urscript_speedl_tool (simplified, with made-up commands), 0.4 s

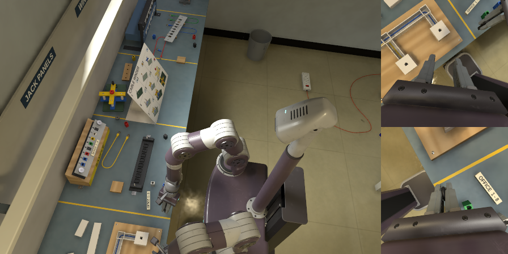R -35 1491 538, -17 93 -34, -90 0 43, 11. L -47 1363 313, -29 87 40, 81 0 58, 41. Base. Camera 1553, 5 82 57, 100 -6 0

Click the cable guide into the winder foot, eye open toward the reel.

right: speedl(in_tool([-0.104, -0.008, -0.171, -0.16, 0.18, 0.36]), a=5)
right: rq_move(255)
left: speedl(in_tool([0.000, 0.001, 0.000, 0.00, 0.00, 0.00]), a=5)
left: rq_move(145)
set_base([0.000, 0.000, 0.000])
